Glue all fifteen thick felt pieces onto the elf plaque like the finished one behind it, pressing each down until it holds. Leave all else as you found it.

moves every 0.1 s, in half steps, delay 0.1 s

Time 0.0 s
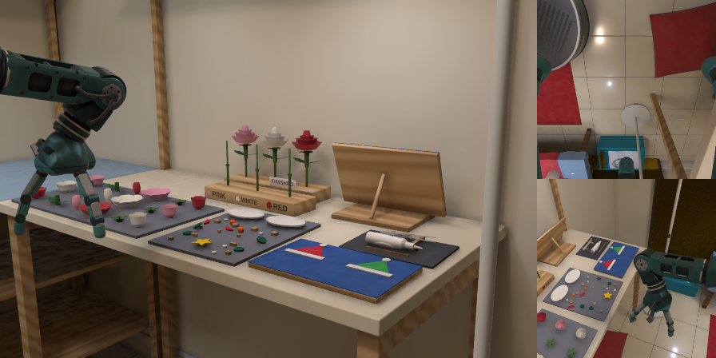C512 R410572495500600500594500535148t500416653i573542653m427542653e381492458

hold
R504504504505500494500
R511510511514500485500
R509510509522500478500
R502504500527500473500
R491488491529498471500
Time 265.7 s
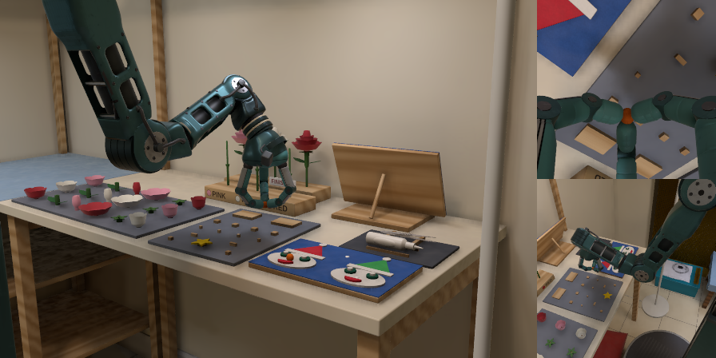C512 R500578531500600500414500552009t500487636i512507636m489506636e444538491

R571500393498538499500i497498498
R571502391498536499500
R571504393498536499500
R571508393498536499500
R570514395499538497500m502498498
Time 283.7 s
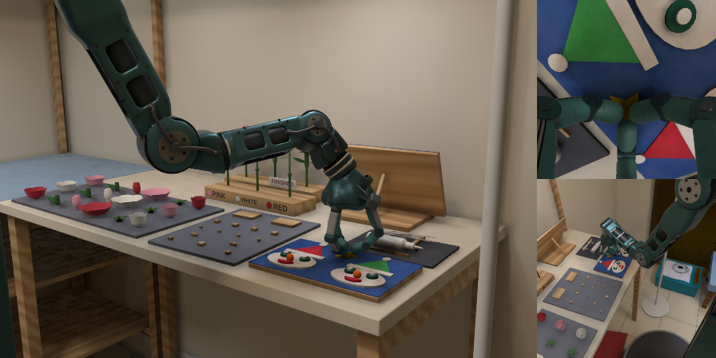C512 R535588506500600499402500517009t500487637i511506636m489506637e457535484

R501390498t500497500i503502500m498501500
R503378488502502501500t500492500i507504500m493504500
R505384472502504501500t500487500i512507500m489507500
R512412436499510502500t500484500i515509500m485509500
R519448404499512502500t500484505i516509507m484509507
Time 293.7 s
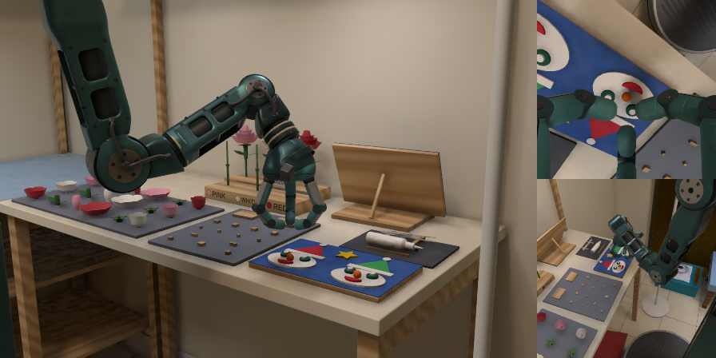C512 R508571495500600500418500557021t500481637i516509636m483510637e440541478

R519408454t500486501i512507501m489507500
R533438425499502502500t500485506i515509508m485508508
R542472405t500485513i516509516m485509515
R544496399t500482514i513508512m487507512
R539506406t500481509i516509508m484509508
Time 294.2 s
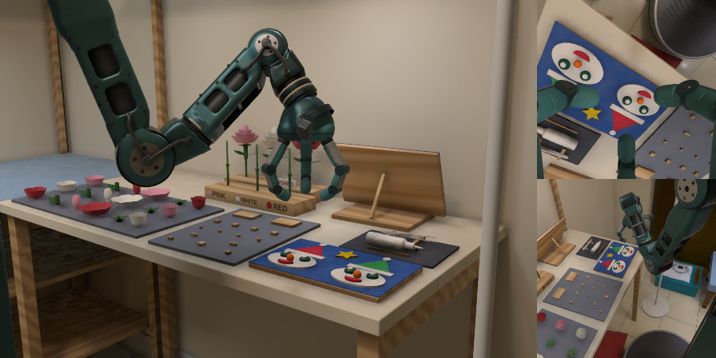C512 R517558473499600500418499557072t500455651i538522650m462522650e450539475

R531510426t500484504i516509503m484509503
R521510450499502497500t500484501i517510502m482510502
R510506476t500483500i516509500m484509500
R503502493
R500502500500500500500
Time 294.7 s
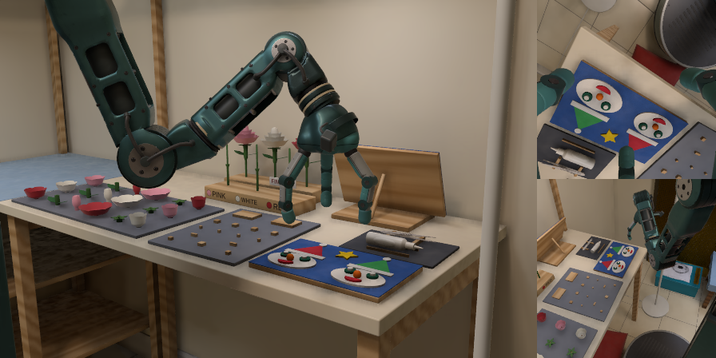C512 R521559464500600500419500558120t500432653i559534653m441534653e452539472

hold
R500500500
hold
hold
hold
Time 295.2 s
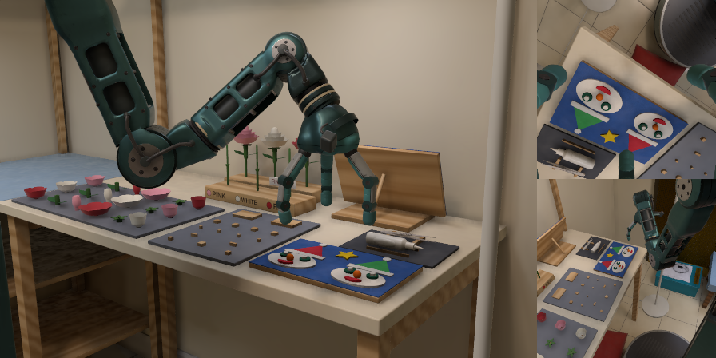C512 R521560464500600500419500558124t500430653i561535652m439535652e452539472

hold
hold
hold
hold
hold
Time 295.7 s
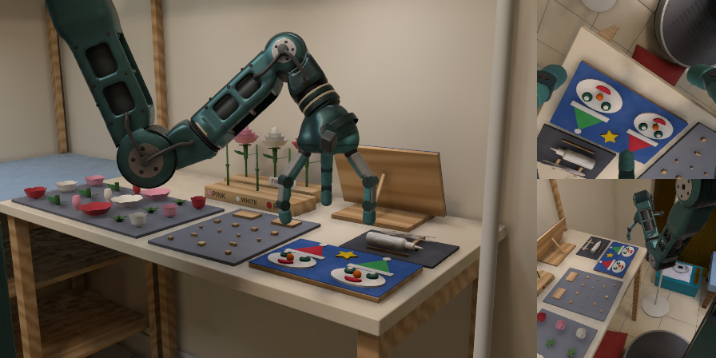C512 R521560464500600500419500558124t500430653i561535652m439535652e452539472

done
